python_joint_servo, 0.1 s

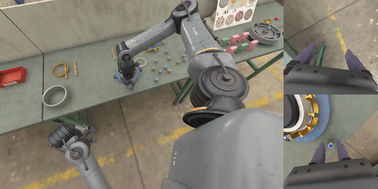R joints 83 76 -109 110 -66 -11 38, 367 -426 39, 1 0 -100, -99 10 -1, 36. L joints 22 -10 -37 90 13 -115 26, 462 -35 85, 0 0 -100, 0 100 0, 94. Torso joints 446. Base. Head -73 64. Camera 178 -59 738, 12 -42 -90, -96 -29 0
right.servo_j([1.444, 1.323, -1.905, 1.921, -1.144, -0.187, 0.669])
right.gripper.move(0.036)
left.servo_j([0.391, -0.178, -0.643, 1.578, 0.233, -2.005, 0.445])
left.gripper.move(0.094)
torso.move(0.446)
base.move(0.000, 0.000, 0.000)
head.move(-1.281, 1.118)

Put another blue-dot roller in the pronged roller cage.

right.gripper.move(0.012)
